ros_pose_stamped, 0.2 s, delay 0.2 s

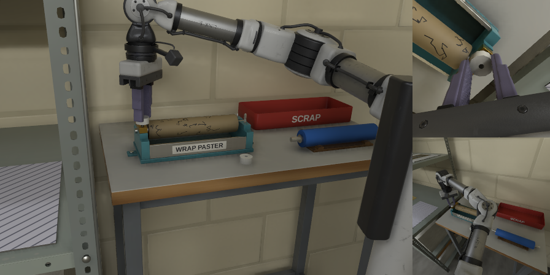R 564 497 104, -2 2 -100, -94 33 2, 26. Camera -228 385 350, 94 -4 -35, -3 -100 3
pose: {position: {x: 0.5636, y: 0.4970, z: 0.1044}, orientation: {x: 0.580, y: -0.815, z: -0.011, w: 0.001}}
gripper: {position: 0.0260}

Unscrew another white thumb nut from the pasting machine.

pose: {position: {x: 0.5634, y: 0.4971, z: 0.1149}, orientation: {x: 0.574, y: -0.819, z: -0.010, w: -0.002}}
gripper: {position: 0.0000}
